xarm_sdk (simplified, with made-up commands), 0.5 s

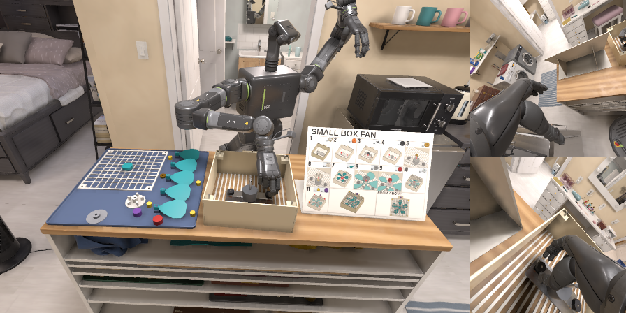R 550 -274 57, -1 0 -100, 97 -23 -1, 32, tips 14 23 124, 23 70 125, 7 70 125, -10 40 65, -22 39 58. L 262 239 442, 0 0 -100, -100 0 0, 96, tips 15 12 123, 21 -106 124, 4 -106 125, -13 -107 122, -28 -104 102. Base. Camera 1128 -680 640, -76 35 -55, 40 92 3
right.set_servo_cartesian([550.2, -273.7, 56.7, -179.7, 0.2, 76.7])
right.set_gripper_position(283)
right.move_thumb(14.5, 23.3, 124.0)
right.move_index(23.5, 70.5, 125.3)
right.move_middle(6.5, 70.0, 125.0)
right.move_ring(-10.1, 40.3, 64.7)
right.move_little(-21.6, 39.0, 58.3)
left.set_servo_cartesian([261.8, 238.8, 442.0, 179.9, 0.0, -90.1])
left.set_gripper_position(850)
left.move_thumb(15.0, 12.0, 123.1)
left.move_index(21.1, -105.7, 124.2)
left.move_middle(4.0, -106.2, 125.3)
left.move_ring(-12.6, -106.9, 121.5)
left.move_little(-28.2, -104.4, 102.2)
base.move(0.0, 0.0, 0.0)

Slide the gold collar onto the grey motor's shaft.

right.set_servo_cartesian([550.1, -273.4, 56.6, -179.7, 0.2, 76.7])
right.set_gripper_position(612)
right.move_thumb(14.6, -12.1, 123.3)
right.move_index(16.1, 105.6, 123.9)
right.move_middle(5.8, 43.4, 76.2)
right.move_ring(-10.1, 40.2, 65.2)
right.move_little(-20.7, 39.0, 59.5)
left.set_servo_cartesian([261.8, 238.9, 442.0, 179.9, 0.1, -90.1])
